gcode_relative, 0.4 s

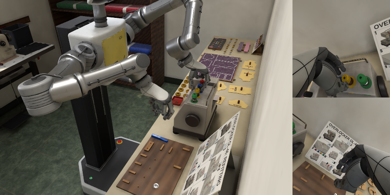R 495 -277 291, 0 0 -100, 100 1 0, 26, tips 15 30 134, 26 72 136, 6 71 135, -11 43 71. L 569 7 278, -1 1 -100, -87 -50 0, 26, tips 15 -29 134, 26 -72 136, 7 -72 135, -11 -43 72. Base. Camera 804 -996 894, -38 74 -55, 90 44 -4

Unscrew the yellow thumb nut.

T2 G91 G1 X-1.0 Y-0.7 Z-7.6 A0.0 B0.0 C-46.2 S26.2
